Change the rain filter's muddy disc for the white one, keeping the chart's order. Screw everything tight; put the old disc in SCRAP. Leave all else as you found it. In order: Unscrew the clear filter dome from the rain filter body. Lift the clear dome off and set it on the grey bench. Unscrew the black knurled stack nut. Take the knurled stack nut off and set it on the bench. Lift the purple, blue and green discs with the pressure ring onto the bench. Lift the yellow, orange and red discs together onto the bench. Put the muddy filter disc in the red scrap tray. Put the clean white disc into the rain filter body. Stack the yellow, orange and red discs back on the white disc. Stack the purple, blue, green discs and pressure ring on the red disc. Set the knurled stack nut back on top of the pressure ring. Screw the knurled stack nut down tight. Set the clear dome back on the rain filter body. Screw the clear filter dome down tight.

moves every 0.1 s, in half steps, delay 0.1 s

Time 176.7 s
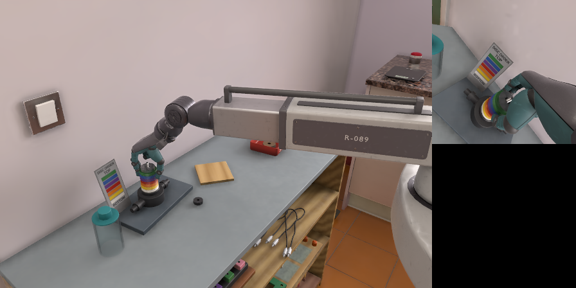C529 R450643462500600500407500536042t516516622i523574623m506572623r492529564l483531556e500591446

R500502500t501511498i500494499m500495498
Rt501501500i500499500m500499500r500500499
Rt501499500i500501500m500501500r500500501l500500499
Rr499500500l499500500
Rt501499500i500501500m500501500r500500499l500500501
Rr500500499l500500501
R499500502t500495500i499505500m500504500l501500500
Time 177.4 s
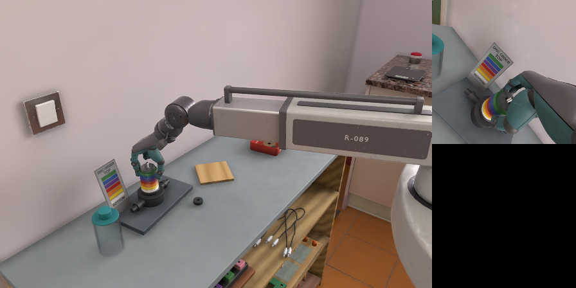C529 R450643462500600500407500536046t516514622i524576623m506575623r492529565l483531556e500591446

Rt500492500i500509500m500511500r500501505l500500502
Rt499495500m500509500r499501506l500500505
Rt499499500l500500510
R499494502t499503500i500501500r499502508l500501507
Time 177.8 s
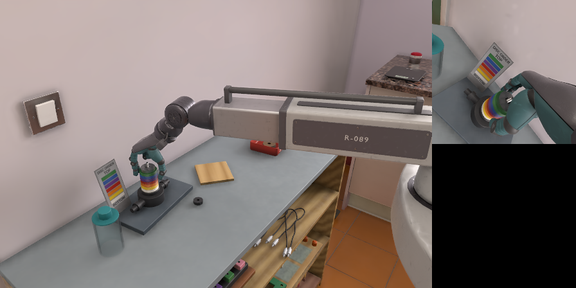C529 R450643462500600500407500536061t516508622i524584623m506584623r492530569l483531560e500591446

R499480502r500501507l499501505
R499462502l500501504
R499448502l500501505
R502438501r500500501
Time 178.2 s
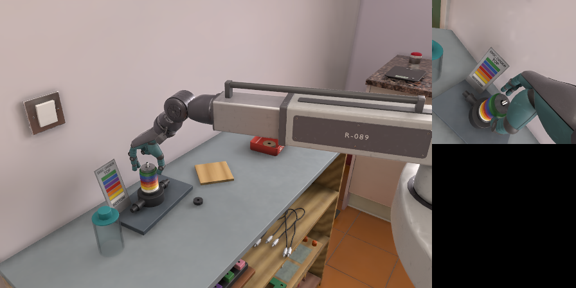C529 R450637462500600500407500536059t515510622i524585623m506584623r492531577l482532567e500588446

R504436502
R517440502500492500500t500502500i500498500m500498500l500500502
R539452501500480500500t500504500i500499500l500500501
R560468500498472499500t500501500i500501500m500499500
